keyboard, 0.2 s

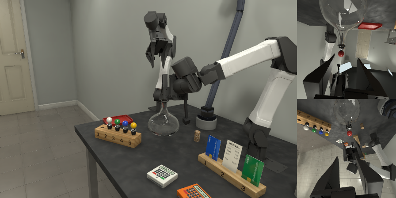R 46 117 965, 16 73 -67, 95 6 30, 48. L 86 242 848, -39 29 87, -92 -11 -37, 64. Camera 420, 0 28 96, 100 -2 0

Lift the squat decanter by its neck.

R> d7 f3 w1 i2 q1 L> a1 f5 w5 e3 j1
